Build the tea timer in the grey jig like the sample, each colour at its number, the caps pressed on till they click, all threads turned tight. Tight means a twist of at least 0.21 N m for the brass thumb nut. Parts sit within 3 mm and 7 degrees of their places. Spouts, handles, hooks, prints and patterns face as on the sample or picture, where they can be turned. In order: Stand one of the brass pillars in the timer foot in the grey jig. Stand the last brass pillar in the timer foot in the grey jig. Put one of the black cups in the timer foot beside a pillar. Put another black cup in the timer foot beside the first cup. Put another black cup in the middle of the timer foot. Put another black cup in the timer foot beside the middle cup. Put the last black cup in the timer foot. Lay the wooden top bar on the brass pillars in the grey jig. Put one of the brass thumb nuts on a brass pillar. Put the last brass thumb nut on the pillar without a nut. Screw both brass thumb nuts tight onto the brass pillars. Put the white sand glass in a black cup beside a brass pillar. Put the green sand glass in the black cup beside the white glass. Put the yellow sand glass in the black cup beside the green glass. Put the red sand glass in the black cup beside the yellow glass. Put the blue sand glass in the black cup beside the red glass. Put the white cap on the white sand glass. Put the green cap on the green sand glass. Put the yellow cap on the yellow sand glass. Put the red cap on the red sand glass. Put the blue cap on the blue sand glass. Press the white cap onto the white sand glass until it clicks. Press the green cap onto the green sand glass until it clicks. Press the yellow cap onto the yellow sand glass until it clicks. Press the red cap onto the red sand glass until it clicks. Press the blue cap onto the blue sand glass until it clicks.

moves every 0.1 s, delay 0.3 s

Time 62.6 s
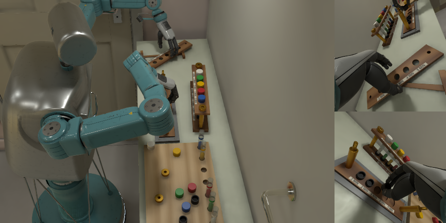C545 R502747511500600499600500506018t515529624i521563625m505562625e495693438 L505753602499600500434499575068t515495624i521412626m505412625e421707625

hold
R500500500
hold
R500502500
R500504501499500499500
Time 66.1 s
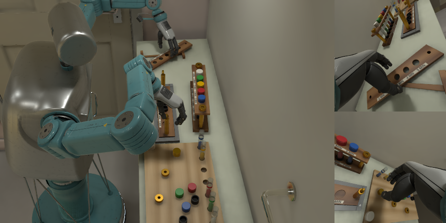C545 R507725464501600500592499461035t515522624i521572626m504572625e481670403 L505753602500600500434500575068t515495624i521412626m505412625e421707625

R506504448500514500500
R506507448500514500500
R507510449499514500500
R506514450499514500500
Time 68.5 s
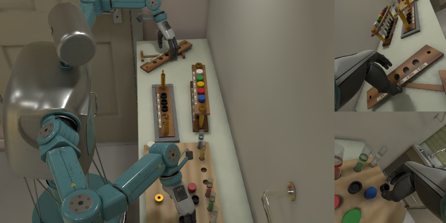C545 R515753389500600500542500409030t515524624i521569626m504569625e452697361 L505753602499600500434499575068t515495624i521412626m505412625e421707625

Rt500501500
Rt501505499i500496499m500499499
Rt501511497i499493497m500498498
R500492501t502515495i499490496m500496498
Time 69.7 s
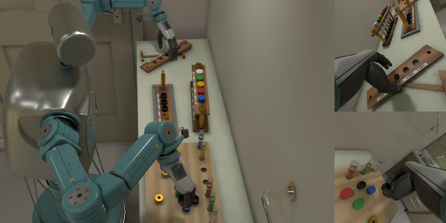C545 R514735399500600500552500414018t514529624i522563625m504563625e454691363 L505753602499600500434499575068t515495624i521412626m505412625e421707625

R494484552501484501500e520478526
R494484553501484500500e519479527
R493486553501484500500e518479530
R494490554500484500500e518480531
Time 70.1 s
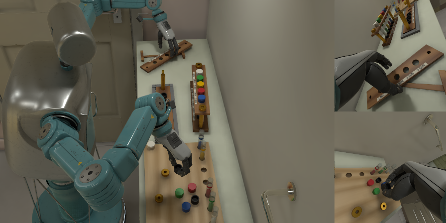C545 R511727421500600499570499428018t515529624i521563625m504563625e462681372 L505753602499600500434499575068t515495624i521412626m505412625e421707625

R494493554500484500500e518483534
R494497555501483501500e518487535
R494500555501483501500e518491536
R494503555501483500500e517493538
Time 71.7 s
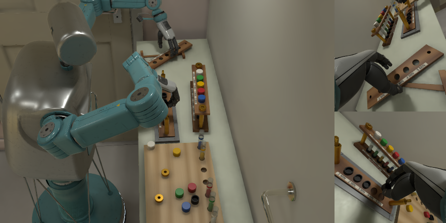C545 R503742501500600500600500504019t515529624i521563626m504562625e489673429 L505753602499600500434499575068t515495624i521412626m505412625e421707625

R500510500
hold
hold
R500503500
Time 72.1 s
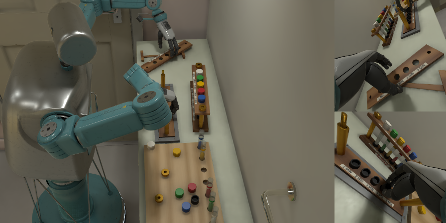C545 R502754502500600500600500506019t515529624i521563626m504562625e492681433 L505753602499600500434499575068t515495624i521412626m505412625e421707625

R500505500500500499500t500514496i500490497
R500506500
R500506500t500510498i500492498m500497499
Rt501503499i500498499m500499499
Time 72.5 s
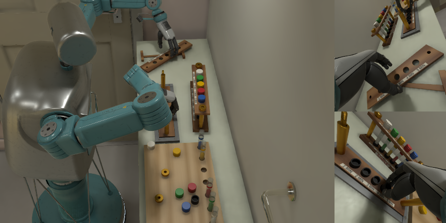C545 R502754502500600500600500506019t515529624i521563626m504562625e492682433 L505753602499600500434500575068t515495624i521412626m505412625e421707625

Rt501499500i499501500m500501500
Rt501499500i499502500
Rt500499500i499502500m500502500
Rt500498500i500502500m500503500
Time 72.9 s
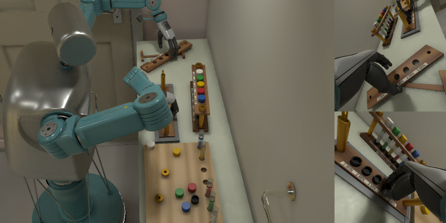C545 R502756502501600500600499506020t514528624i521563626m504563625e493683434 L505753602499600500434499575068t515495624i521412626m505412625e421707625

Rt500495500i500506500m500507500
hold
Rt500498500m500504500
Ri501501500
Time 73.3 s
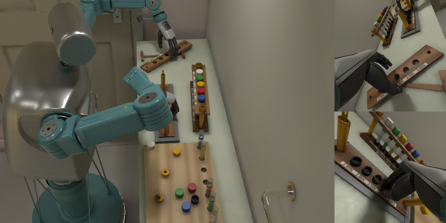C545 R502756502501600500600499506024t515526624i520566626m504565625e493683434 L505753602499600500434500575068t515495624i521412626m505412625e421707625

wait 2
R500485499e496488497 Le500500501
R501468497t501499500i500501500m500501500e492480493
R502456491500502500500e490475483
R504453483500504500500e489476476
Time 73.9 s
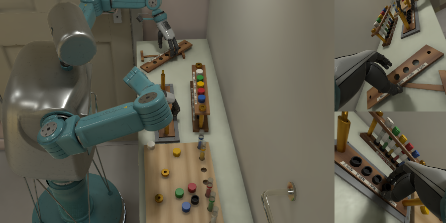C545 R502756502501600500600499506032t515523624i521571626m504571625e493683434 L505753602499600500434500575068t515495624i521412626m505412625e421707625

R507457473500506499500e488479470
R509462464500508498500e487482464
R510468457500509498500e486487460
R511473454500509498500e485491458
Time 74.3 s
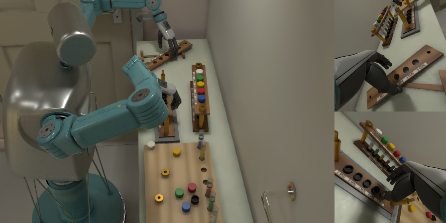C545 R503740499501600500600499503034t515523624i521571626m504571625e489673428 L505753602499600500434500575068t515495624i521412626m505412625e421707625

R512478452500510498500
R512481450500511498500
R513486449500511498500
R513491448501511498500
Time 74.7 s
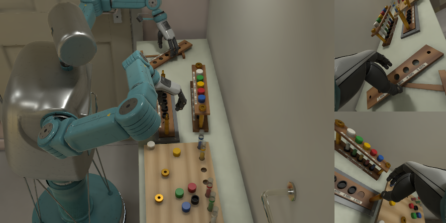C545 R507726481504600500600496491034t515522624i521572626m504571625e483668411 L505753602499600500434500575068t515495624i521412626m505412625e421707625

R513496448501511498500e480510460
R512500447500511498500e479512462
R513502447501511498500e479516465
R513504447501511498500e479519467
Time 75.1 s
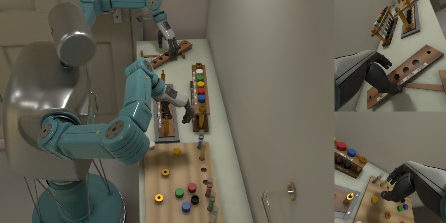C545 R512719460507600501597494475034t515522624i521572626m504571625e476670393 L505753602499600500434500575068t515495624i521412626m505412625e421707625

R513507447501511498500e479521470
R513509448501511498500e479522473
R512514450501511498500e479523475
R511519454501510498500
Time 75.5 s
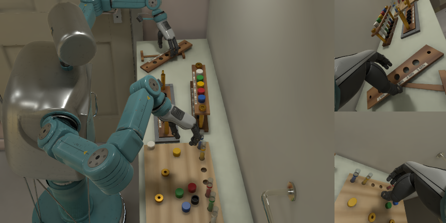C545 R518720437510600501591492460034t515522624i521572626m504571625e466676377 L505753602500600500434500575068t515495624i521412626m505412625e421707625

R509527463501508498500
R507533472500506499500
R504538482500504499500
R503538490
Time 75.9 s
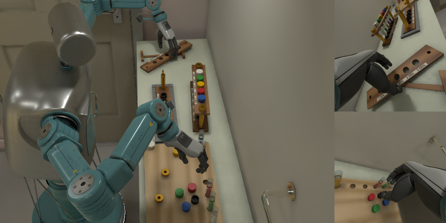C545 R523726416512599502584490446034t515522624i521572626m504571625e457686366 L505753602499600500434500575068t515495624i521412626m505412625e421707625

R501535495500501500500
R500529498
R500517500e502503500
Re501499500
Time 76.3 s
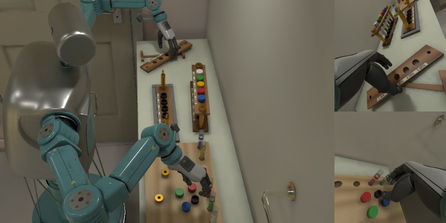C545 R525741407514599501580490441034t515522624i521572626m504571625e454695362 L505753602499600500434500575068t515495624i521412626m505412625e421707625

R500500500
hold
hold
R500506500
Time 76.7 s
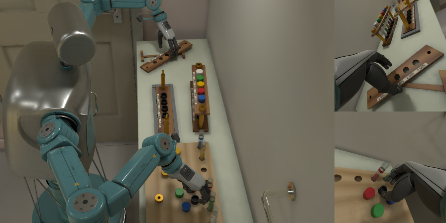C545 R525749407514599501580490440034t515522624i521572626m504571625e454697362 L505753602500600500434500575068t515495624i521412626m505412625e421707625

R500512500500500499500t500502501i500496500m500497500
R500515500t500507501i500494500m500495500
R500513500t500504500i500494500m500495500
R500508500t500506500i500494500m500495500
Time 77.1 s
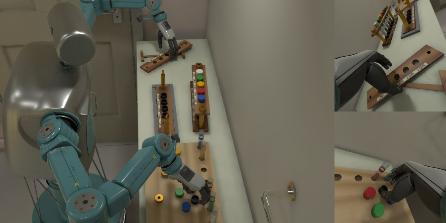C545 R525750407514599501580490440034t515522624i521571626m504571625e454697362 L505753602499600500434500575068t515495624i521412626m505412625e421707625

Rt500505500i500495500m500495500
Rt500504499i500497499m500499500
Rt500508498i499494498m500499499
R500500500t501512496i499492497m500498498
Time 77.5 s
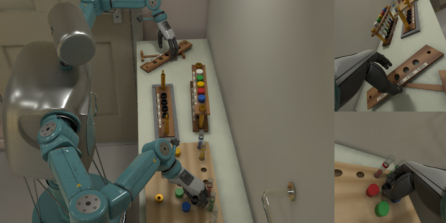C545 R525755407515599501580489440022t516528625i521565626m504565625e455699362 L505753602499600500434500575068t515495624i521412626m505412625e421707625

R500497500t501512496
R500484501t501512496i500491497
R500469502t501513496i500490497m501496499e498488501 Le500501500
R499456506500499500500e498482502
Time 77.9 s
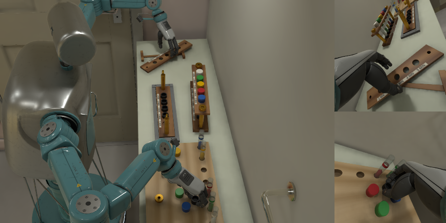C545 R525755407514599501580489440019t515530624i521564625m504564625e455699362 L505753602499600500434500575068t515495624i521412626m505412625e421707625

R497450512499497500500i499490497
R494453523499494501500t502511497i499491497m500497499
R491461533500492501500t502510498i499492498
R488472543500490501500
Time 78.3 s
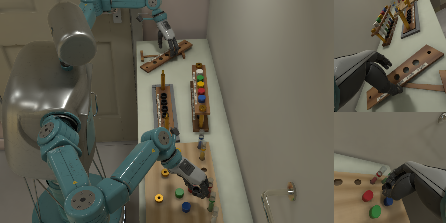C545 R525740408515599501580489441019t515530624i522564625m504564625e454695362 L505753602499600500434499575068t515495624i521412626m505412625e421707625

R487483549500489500500m500498500e518476520
R486490551500488500500e519476524
R486493552500488501500
R486495553500487501500
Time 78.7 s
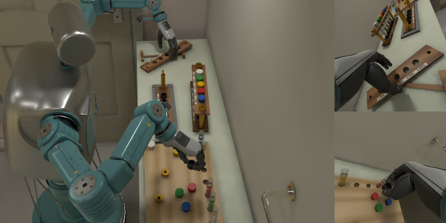C545 R520726424514599502587489452019t516530624i522564625m504564625e459686367 L505753602499600500434499575068t515495624i521412626m505412625e421707625

R486498553501487500500
R485499553501487500500t501512496i499491497m500497498e520484532
R485500553500488500500t501514496i499490497e520483538
R486500553500488500500i499489497e518484539
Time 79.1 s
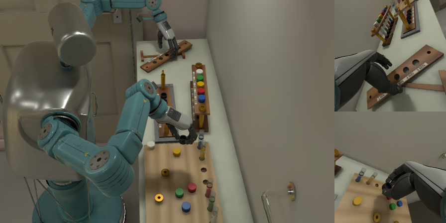C545 R515723446513599504594489468019t516530624i522564626m504564625e468677378 L505753602499600500434499575068t515495624i521412626m505412625e421707625

R486501553501487500500t502515496m500497499e516488539
R486502552501487500500
R486506549501488500500i499489496
R489517541501490500500
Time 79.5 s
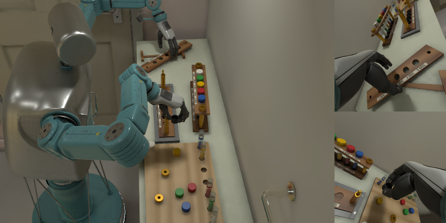C545 R509723469512599506598489486019t515530624i521564626m504564624e476670394 L505753602499600500434499575068t515495624i521412626m505412625e421707625

R492529531501493500500
R495536519500495500500e513513524
R497539511e512515518
R499539505e512518513
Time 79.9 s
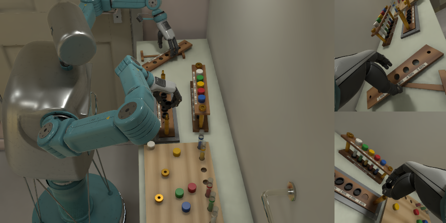C545 R504728488511599509599489502019t516530624i521564625m504564625e483669410 L505753602499600500434499575068t515495624i521412626m505412625e421707625

R499537501501499500500e511520508
R499533500e509519507
R500529500e508516507
R501517500
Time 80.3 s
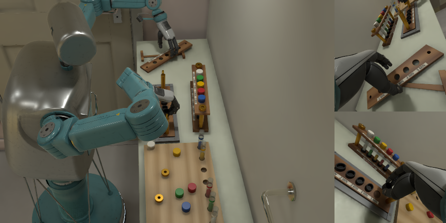C545 R503744493510599509599489505019t516530624i521564625m504564625e489675419 L505753602499600500434500575068t515495624i521412626m505412625e421707625

R500505500
hold
hold
hold
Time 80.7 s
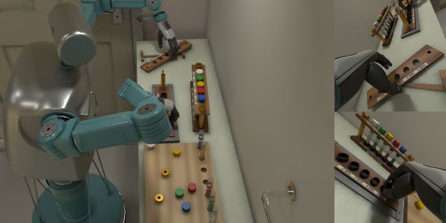C545 R503754493510599510599489506019t516530624i521564625m504564625e492681421 L505753602499600500434500575068t515495624i521412626m505412625e421707625

R500503500500500502500
R500505501500500503500
R500507501
R500506500500500501500t501511497i500492498
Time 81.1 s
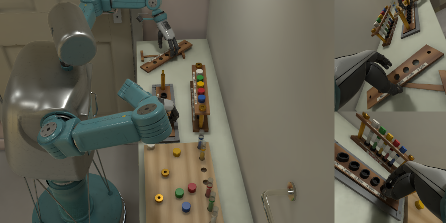C545 R502754493510599510599489506019t516530624i521564625m504564625e492682421 L505753602499600500434500575068t515495624i521412626m505412625e421707625

R500504500t500504499i500497499m500499500
Rt500499500i500501500m500501500
Rt500499500i500501500m500502500
Rt500498500i500502500m500502500
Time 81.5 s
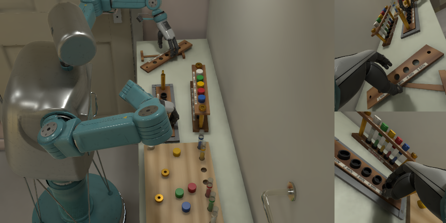C545 R502757493507599510600492506019t515530624i521564625m504564625e493683421 L505753602499600500434500575068t515495624i521412626m505412625e421707625

Rt500497500i500502500m500502500
Rt500494500i500504500m500504500
Rt500493500
Rt500493500
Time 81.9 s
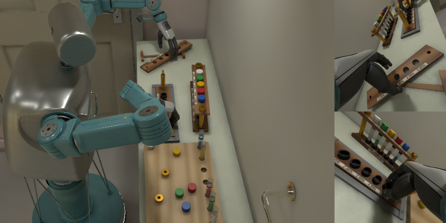C545 R502757493507599510600492506023t515529624i521566626m504566625e493684421 L505753602499600500434500575068t515495624i521412626m505412625e421707625

hold
Rt500496501
hold
hold
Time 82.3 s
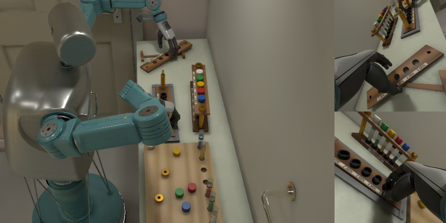C545 R502757493507599510600492506031t515523624i521570626m504570625e493684421 L505753602499600500434500575068t515495624i521412626m505412625e421707625

hold
hold
hold
hold
hold
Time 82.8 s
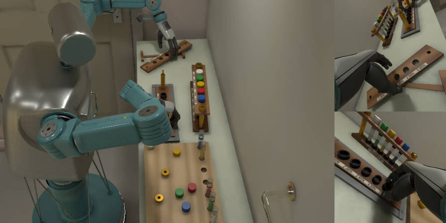C545 R502756493507599510600492506032t515522624i521570626m504570625e493684421 L505753602499600500434500575068t515495624i521412626m505412625e421707625

R500486500t499499501 L500507500501499496500
R500469499t499499500 L500514500501499493500t500497500i500502500m500503500
R500455498t500501500e487474489 L500517500501500494500t500491500i500507500m500508500
R500450496499499500500t500500499i500502500m500503501e484470484 L500516500t500499500i500500499m499500500
R500449488499496500500i500503500 L501509500t500490500i500505500m500503500
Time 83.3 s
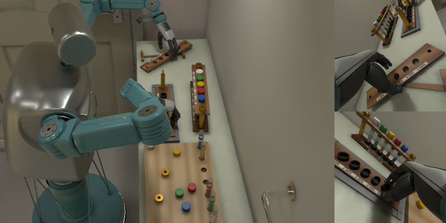C545 R503753493507599510600492506034t515521625i521570626m504570625e492683421 L505755602503600501434501575068t515495624i521412626m505412625e420707625

R500454478498493500500 L500503500t500499500i500502500m500502500
R500467465498490501500 Lt500496500i500506500m500505500
R500482455497487501500 Lt500502500i500505500m500505500
R501498449497486501500e474519436 Lt500500499i500502500m500501500
